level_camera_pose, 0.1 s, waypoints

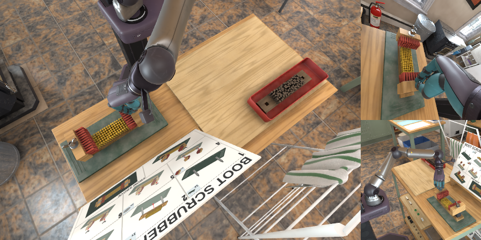R -162 519 205, -1 100 0, -100 -1 -5, 1, tips 14 32 122, 20 44 123, 4 53 126, -12 53 123, -28 49 109. Base. Camera 660, 1 95 32, 100 -1 0
R460630301499600500400499495001t500500500i500500500m500500500r500500500l500500500 B500500500

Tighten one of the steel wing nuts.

R460630302500600500401500515000t508534483i498483491m501482490r501492497 B500499500
